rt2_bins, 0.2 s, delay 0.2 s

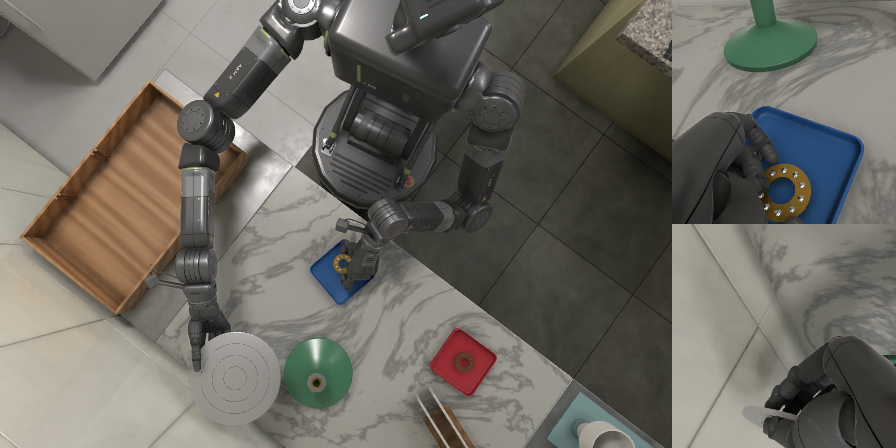R 820 -89 175, 86 45 24, 19 16 -97, 0, tips 17 37 124, 23 51 125, 4 53 125, -12 54 121, -27 52 109. L 491 87 5, 20 -40 -89, -90 -44 0, 32, tips 16 -14 108, 16 -79 109, 6 -44 74, -10 -40 66, -21 -39 59. Base. Camera 478 73 1108, -7 -4 -100, -45 89 -1

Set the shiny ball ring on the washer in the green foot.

0 128 128 128 128 128 128 255 128 128 128 128 128 128 128 128 128 128 128 128 128 128 128 128 128 128 128 128 128 183 128 128 128 128 128 128 128 128 127 128 128 127 128 128 127 128 128 128
